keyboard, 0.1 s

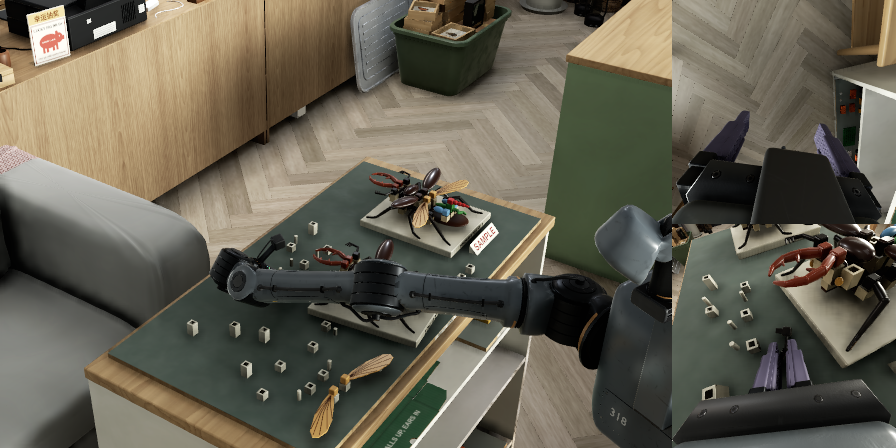R -70 1235 1688, 57 61 55, 70 -1 -71, 13. L 196 1404 930, 0 100 0, -55 0 84, 94. Base. Camera 2110, 1 54 84, 100 -2 0

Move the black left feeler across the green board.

R> f1
